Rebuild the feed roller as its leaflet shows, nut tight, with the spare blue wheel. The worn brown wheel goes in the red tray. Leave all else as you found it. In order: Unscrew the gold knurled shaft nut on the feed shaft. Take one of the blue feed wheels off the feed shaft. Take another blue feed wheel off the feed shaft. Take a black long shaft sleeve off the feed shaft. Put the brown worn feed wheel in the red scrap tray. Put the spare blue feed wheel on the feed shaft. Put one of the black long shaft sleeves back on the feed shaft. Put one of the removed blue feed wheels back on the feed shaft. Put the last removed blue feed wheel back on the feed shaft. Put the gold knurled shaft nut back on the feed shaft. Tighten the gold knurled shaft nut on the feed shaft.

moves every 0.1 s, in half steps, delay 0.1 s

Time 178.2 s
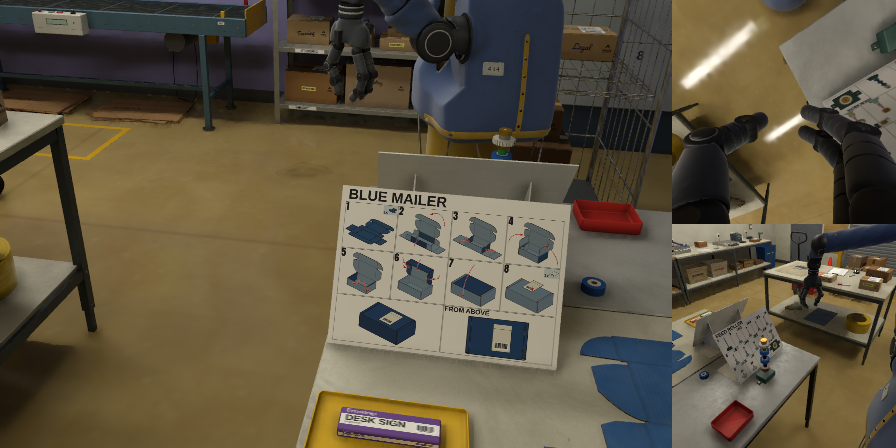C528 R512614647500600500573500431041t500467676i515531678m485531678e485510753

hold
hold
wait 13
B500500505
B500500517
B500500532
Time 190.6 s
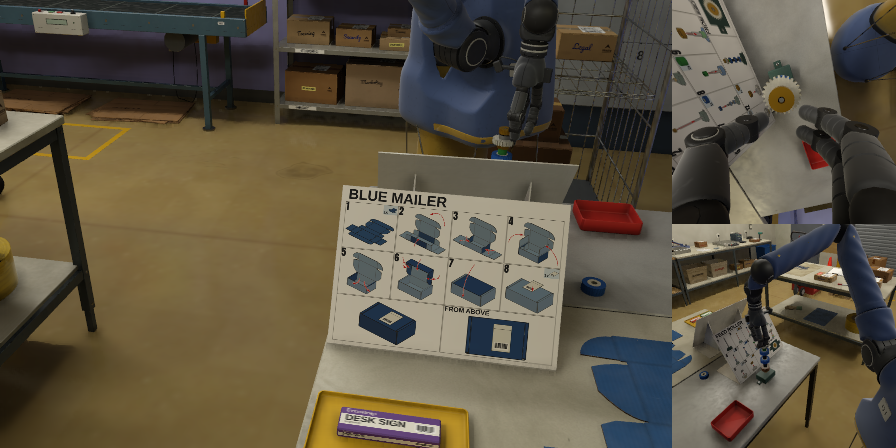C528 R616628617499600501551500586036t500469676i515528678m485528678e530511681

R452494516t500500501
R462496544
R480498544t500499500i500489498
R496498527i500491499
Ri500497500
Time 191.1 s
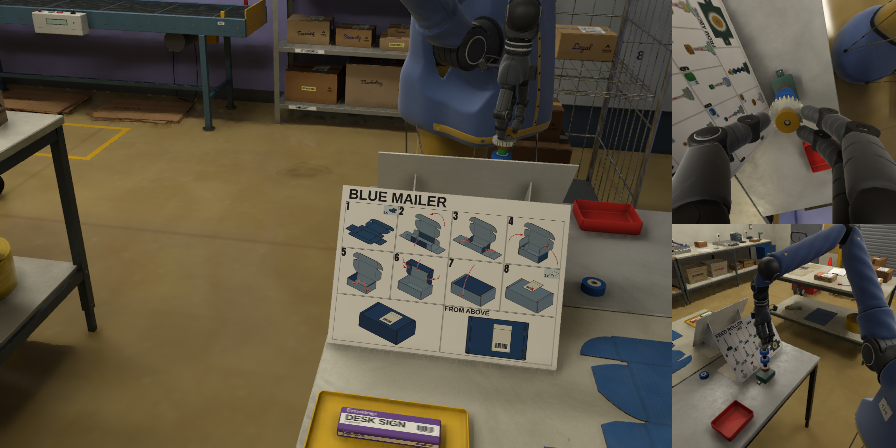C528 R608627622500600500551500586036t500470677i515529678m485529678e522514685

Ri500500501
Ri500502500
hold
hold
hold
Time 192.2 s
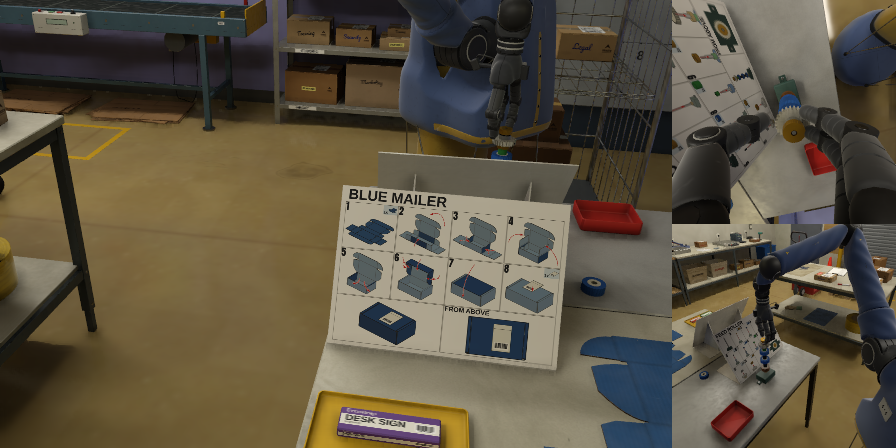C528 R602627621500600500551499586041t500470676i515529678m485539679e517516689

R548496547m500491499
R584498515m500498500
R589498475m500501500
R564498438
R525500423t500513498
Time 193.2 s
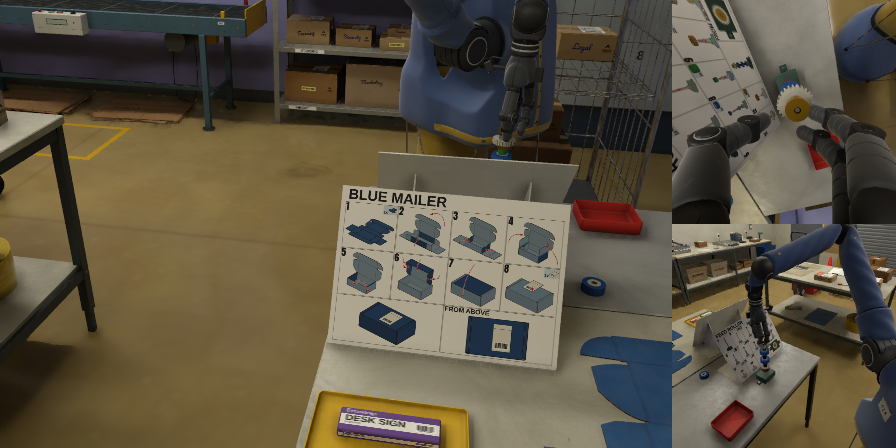C528 R609627617500600500551500586041t500471676i515539680m485528678e524514684

R445500535i500491499e456512538
R486498542i500498500m500486498
R540498549i500501500m500488498
R580496524m500497500
R591496483i500502500m500501500
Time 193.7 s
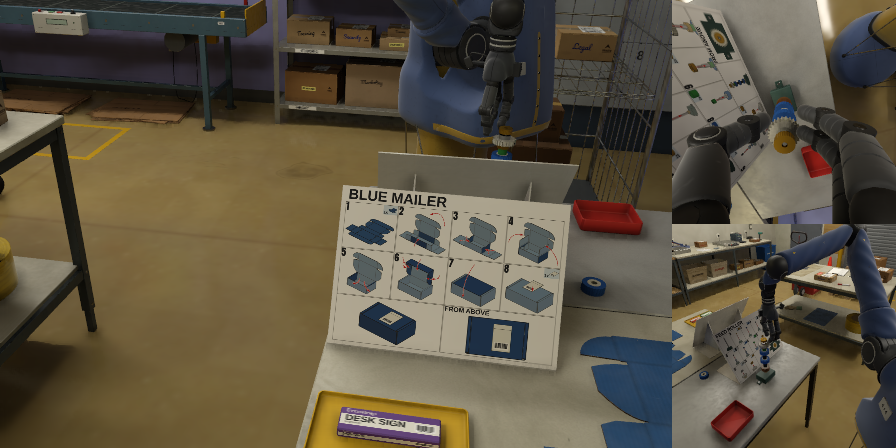C528 R603627627501600500551500586034t500471676i515527678m485527678e516515691

R569498443
R534500423t500513498
R488496443
R455494487t500502499
R442494522t500499500
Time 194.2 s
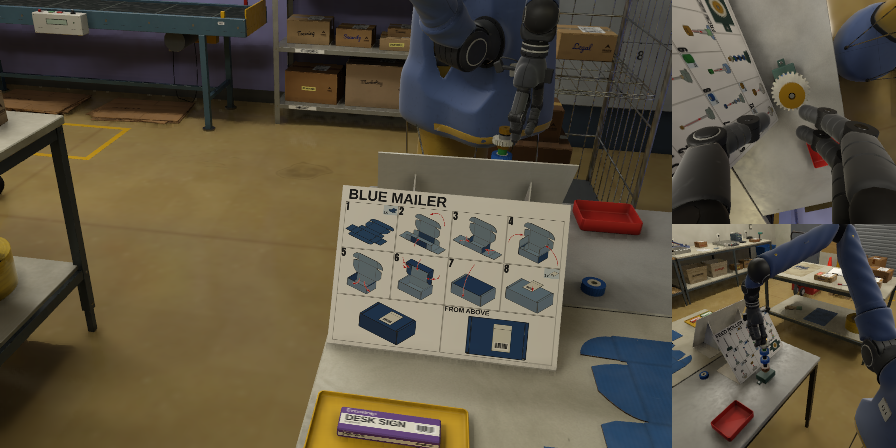C528 R614627615499600501551500586035t500470677i515528678m485528678e530511681

R436496535t500499500i500492499
R438496534i500487498
R440500535i500489498
R476500539i500497499m500487498
R529498550i500501500m500487498
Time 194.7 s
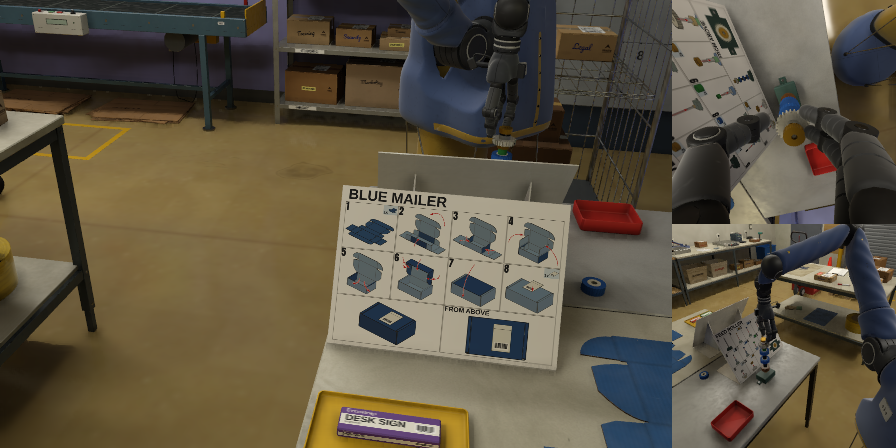C528 R600627622501600500551500586040t500470676i515527678m485537679e516516690

R573496532m500496500
R589496491m500501500
R574498450
R542500425t500512498
R496498436t500509498
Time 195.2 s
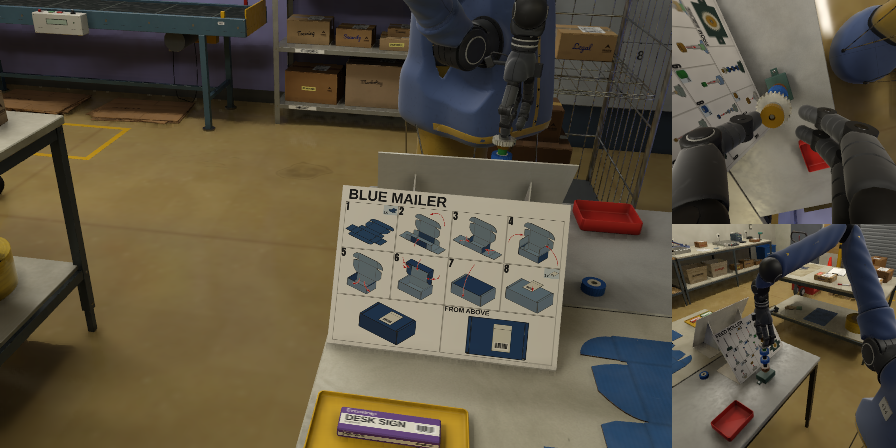C528 R614627623499600500552501586042t500464677i515528678m485528678e527511684

R461494476t500502500
R452494521
R466496546
R484498541t500499500i500489498
R497498523i500493499
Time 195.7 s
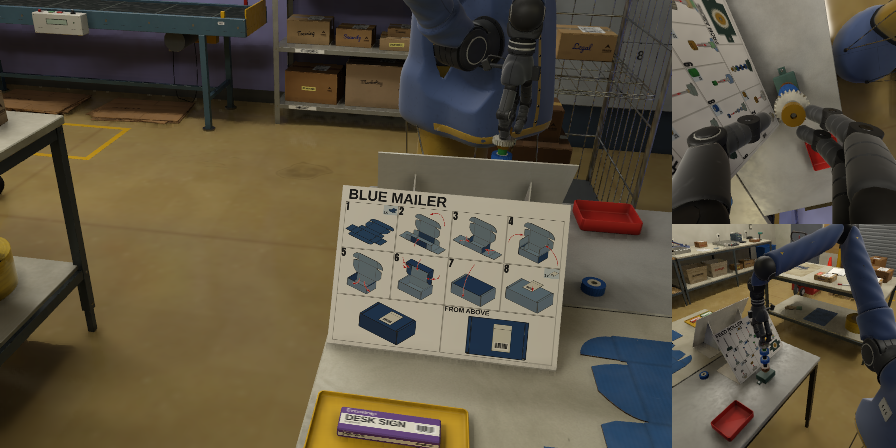C528 R608626619500600500551500586038t500471677i515533679m485528678e523513685

Ri500498500
hold
Ri500501500
Rt500492500i500509500m500508500
Rt500487500i500515500m500514500
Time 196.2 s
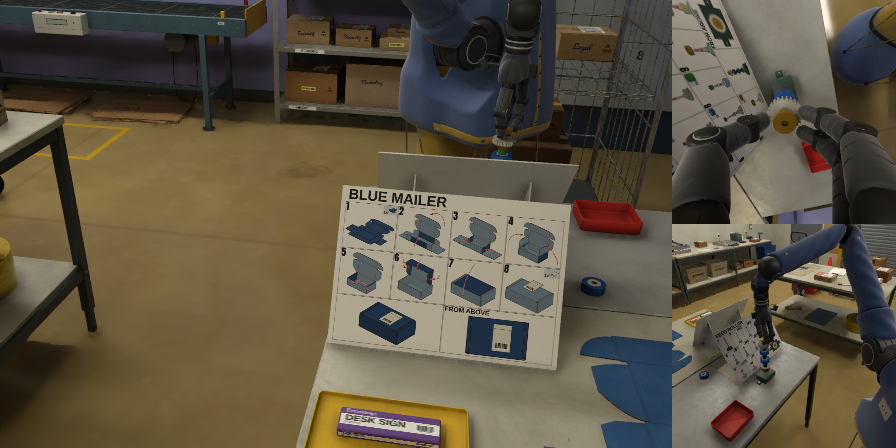C528 R608627622500600500551500586036t500470676i515527678m485528678e522513686

R501496503t500488500
R503494504i500508500
R503504504
R501522503
R499544502
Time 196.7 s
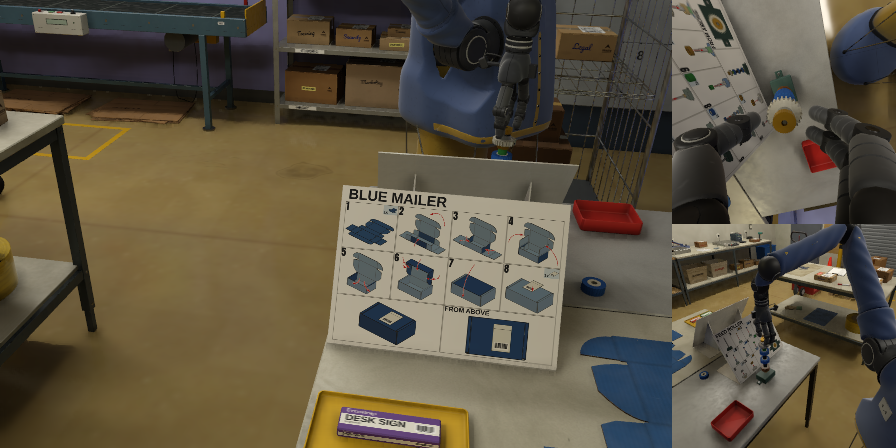C528 R608627622500600500551500586062t500457676i515542678m485542678e522513686

R499562502
R501564503
R501552503
R501530503
R500512504
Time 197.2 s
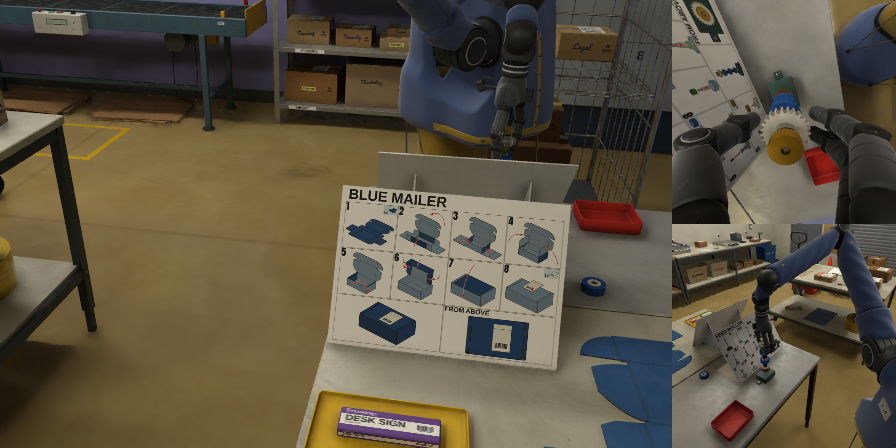C528 R608641622500600500551500586063t500457676i515542678m485542678e521519679

hold
R501496503
hold
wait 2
R502498501
hold
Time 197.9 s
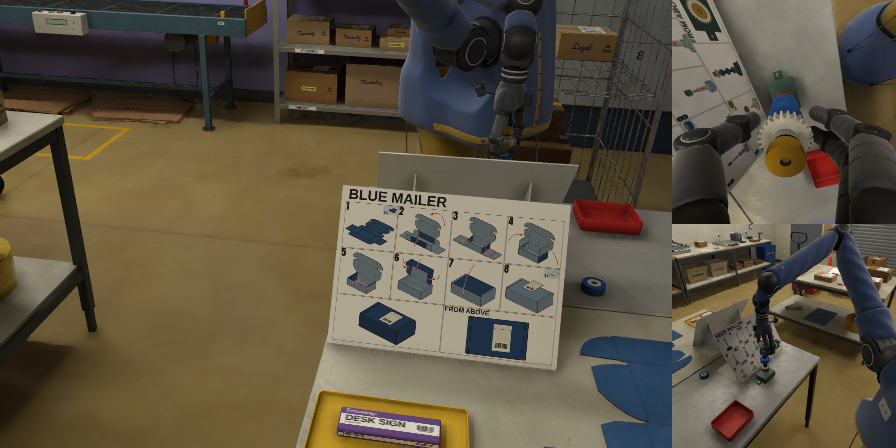C528 R608643622500600500551500586063t500457676i515542678m485542678e521520678

hold
hold
Rt500507500i500493500m500493500
Rt500512500i500488500m500488500
Rt500512500i500488500
Rt500510500i500489500m500489500
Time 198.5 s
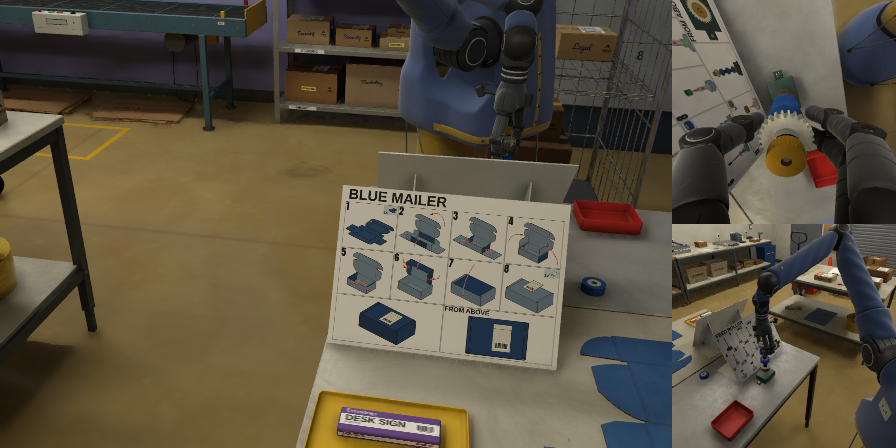C528 R608643621500600500551500586047t500465677i515534678m485535678e521521678

Rt500502500i500498500m500499500
Rt500506498i500496499m500496499
Rt500511496i500493498m500494498
Rm500493498
R501490503t500512497i500490498m500490498
R501478503e502490510
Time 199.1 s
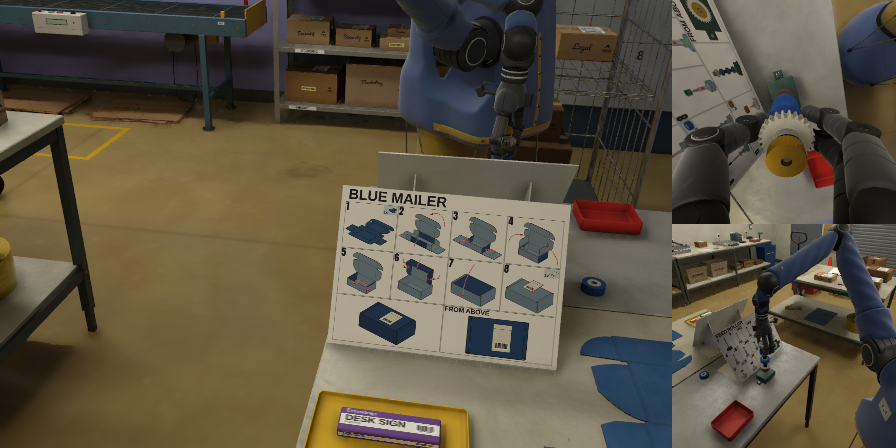C528 R608643621500600500551500586040t500469676i515532678m485532678e521521678

R501458503i500490497
R503434504m500491498
R503414504
R501400503
R499396502
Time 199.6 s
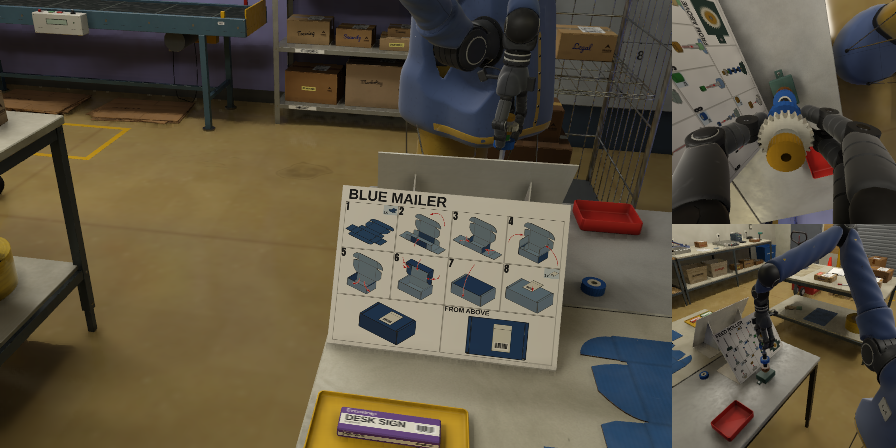C528 R608631621500600500551500586040t500468676i515531678m485531678e522515684

R496396504
R484420510
R465466516
R452518521
R447562521
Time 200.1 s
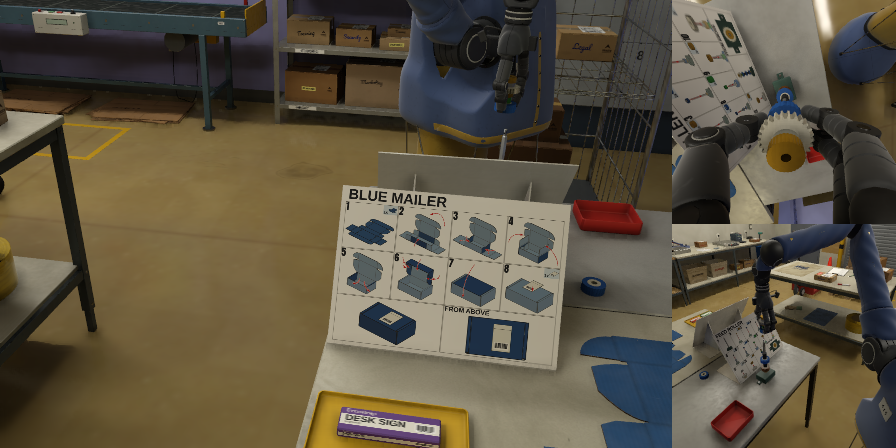C528 R605611623500600500551500586040t500468676i515531678m485531678e522507696

R452586521
R457598519
R464598518
R467600517
R470600516e462562477
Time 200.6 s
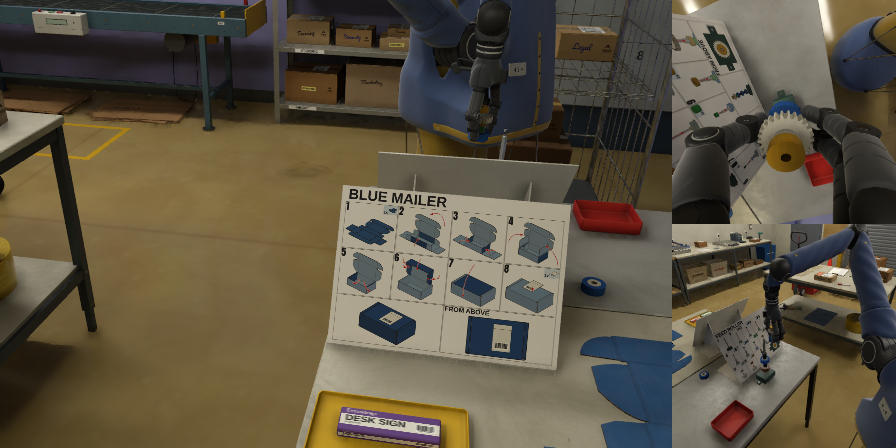C528 R592634627500600500551500586040t500468676i515531678m485531678e508521693

R470602514e467562477
R472602515e470562476
R473602513e470564476
R473600513e472562475
R474600512e476560477
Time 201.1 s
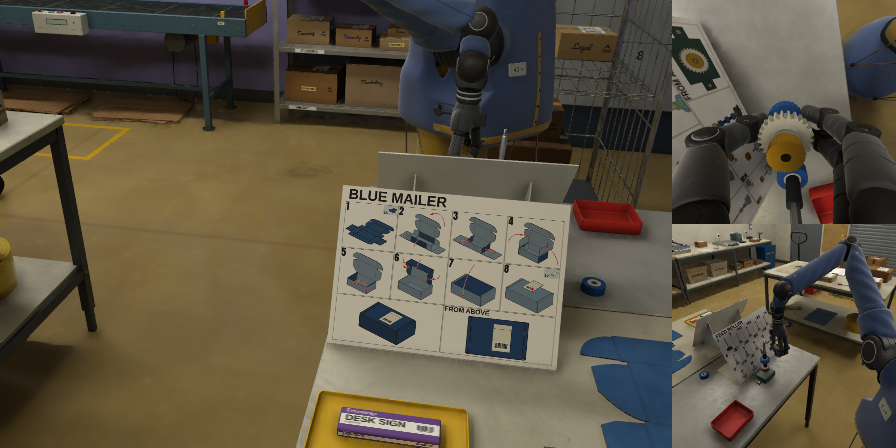C528 R585662630500600501551499586040t500468676i515531678m485531678e500537687

R479592512e482554478
R484576510e487546482
R489552508e491534487
R496532504e494524490
R500516504e496514494
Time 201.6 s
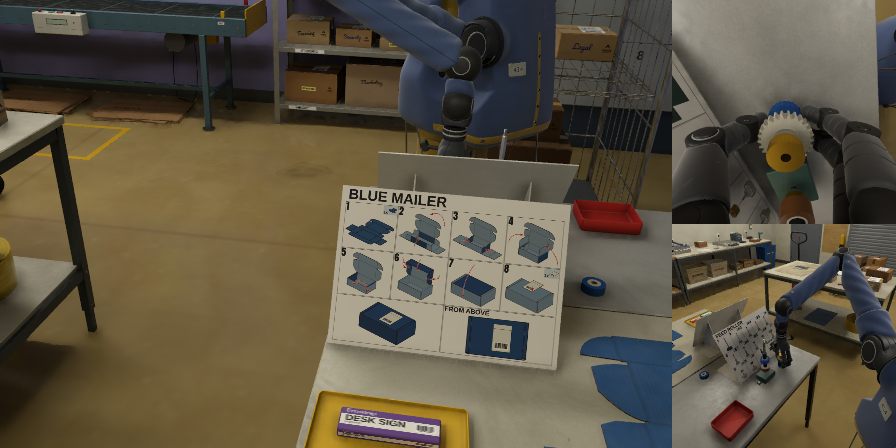C528 R580684632500600501551499586040t500468676i515531678m485531678e496550682

R501504503
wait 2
Rt500510497i500493498m500493498
Rt500504499i500497499m500497499
Rt500499500i500501500m500501500
Rt500498500i500502500m500502500
R503496504t500497500i500503500m500503500
R503492504t500496500i500504500m500504500
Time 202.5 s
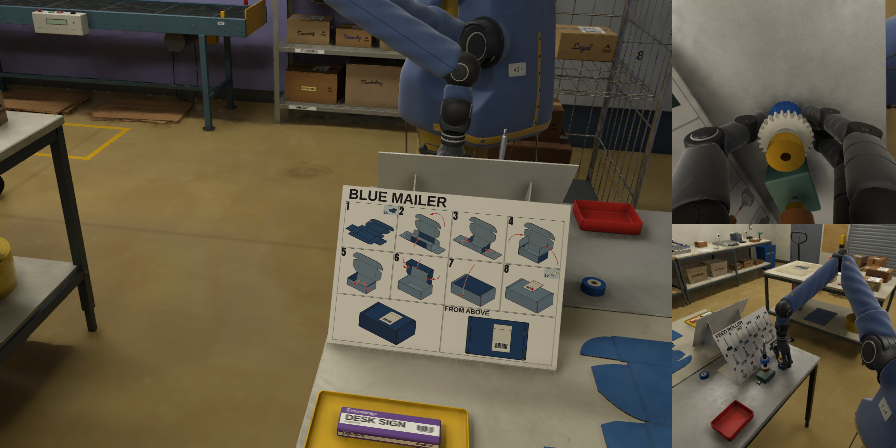C528 R579687633500600500551500586043t500467677i515533678m485532678e496551681

R502472505t500489500i500509500m500509500
R501446503t500491500
R501416503t500494500
R503398504499500497500e502438555
R508402506496500487500e496424583
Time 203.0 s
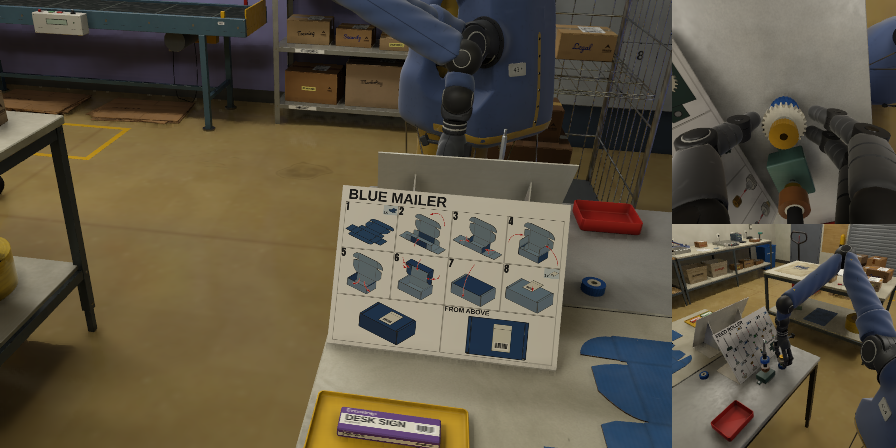C528 R580677633500600500551500586062t500457677i515541678m485541678e496545685

R515420510492500476500e491422607
R525444508489500468500e480450606
R539464502487498467500e462500580
R564478480490498470500e466538519
R584488462493500479500e480556459
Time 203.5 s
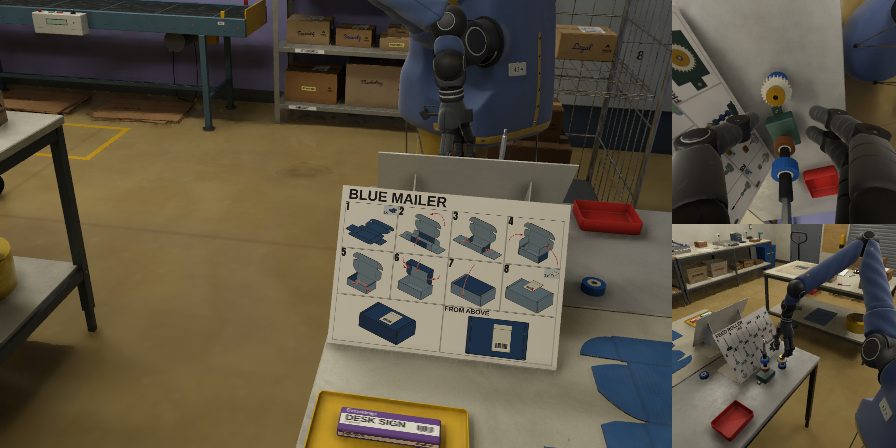C528 R586659634519598492550497586063t500457677i515542678m485542678e494531708

R588494454496500489500e492568422
R579496459498500495500
R559498467
R543496477
R525496490
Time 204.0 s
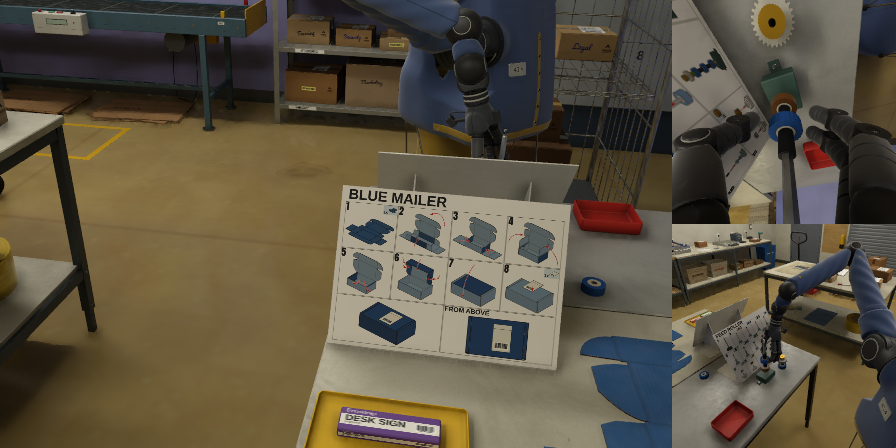C528 R605658623529595489550495586063t500457677i515542678m485542678e494543692

hold
hold
hold
Rt500504500i500496500m500496500
R504498502t500512500i500488500m500488500
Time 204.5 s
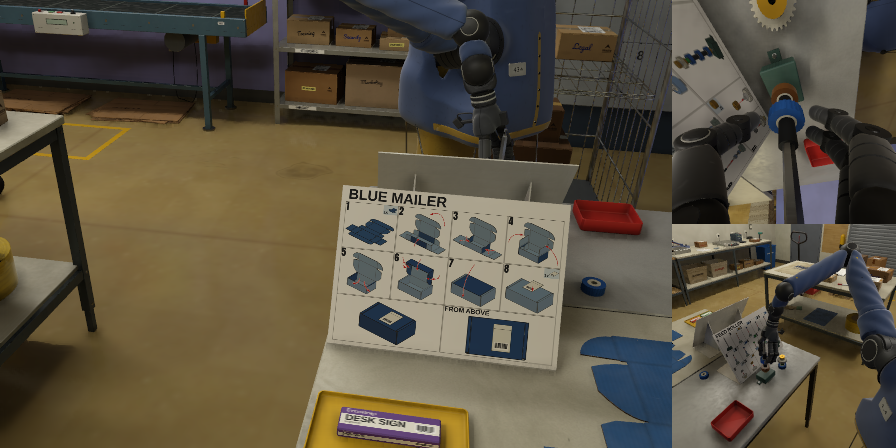C528 R608657621529595489550495587063t500457677i515542678m485542678e495544689

Rt500512500
Rt500512500i500488500m500488500
Rt500500499i500500499m500501500
Rt500503498i500497499m500499499
Rt500508497i500494498m500496498
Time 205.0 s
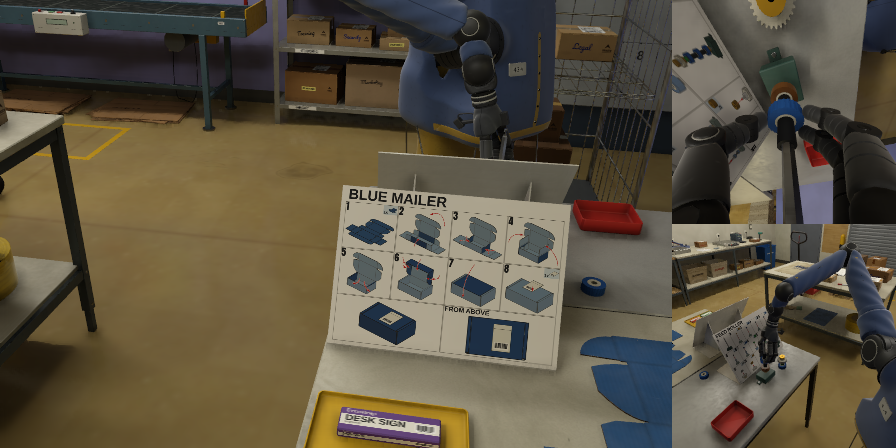C528 R608657622529595489550495587042t500467677i515533678m485531678e495544688

R501494503t500509497i500492498m500493498
R501482503t500510498i500490498m500491498
R501464503i500489498
R501440503
R501418503i500490498
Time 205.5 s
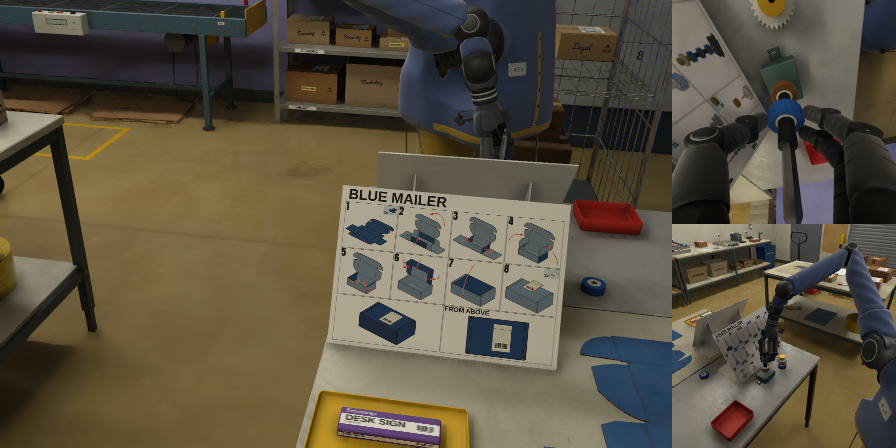C528 R608655621529595489550495587041t500469676i515533678m485531677e495543690

R501404503
R501398503
R501398503
R501398503e512454539
R498396504
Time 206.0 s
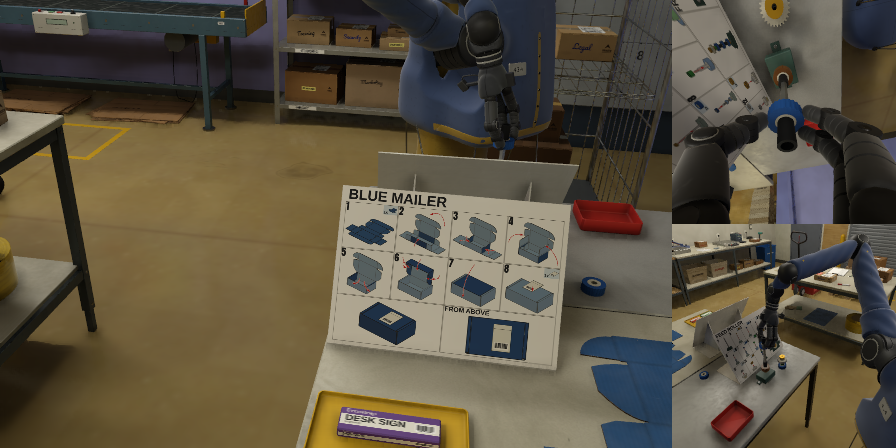C528 R608631621529595489550495587041t500469676i515532678m485531677e497532699

R490398506
R465420516
R438456525
R424504531
R421546532e453540553
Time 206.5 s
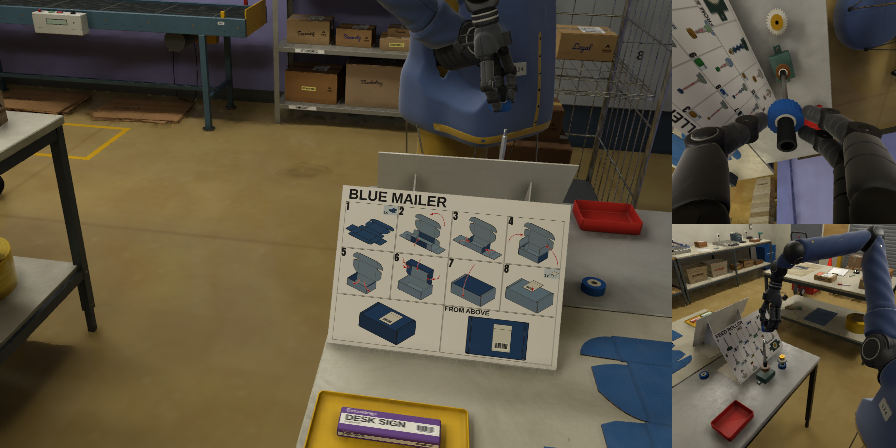C528 R601610624529595489550495587041t500468676i515532678m485531677e496525713

R428574529e455544545
R435582528
R440586526
R443588525
R446592522
